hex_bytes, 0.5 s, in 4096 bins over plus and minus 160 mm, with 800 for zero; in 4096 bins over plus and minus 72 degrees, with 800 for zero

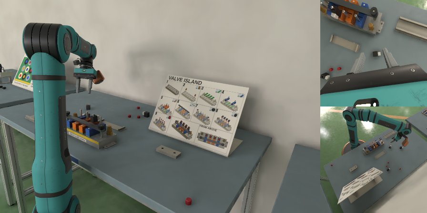R -403 311 1183, -3 90 -43, -100 0 6, 52. Camera 469, 1 31 95, 100 -4 0

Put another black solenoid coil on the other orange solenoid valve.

5F9808B977EA81B83A872
